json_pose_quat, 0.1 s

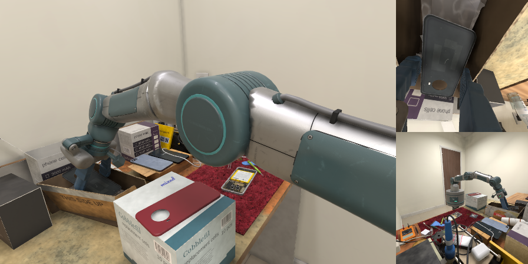R 683 587 101, 13 48 -87, -87 47 13, 78. Camera 78 315 442, 94 -11 -33, -13 -99 -5
{"arm": {"position": [0.683, 0.587, 0.101], "rotation": [0.181, -0.481, 0.838, 0.185], "gripper": 0.078}}

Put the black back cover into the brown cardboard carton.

{"arm": {"position": [0.683, 0.587, 0.095], "gripper": 0.075}}
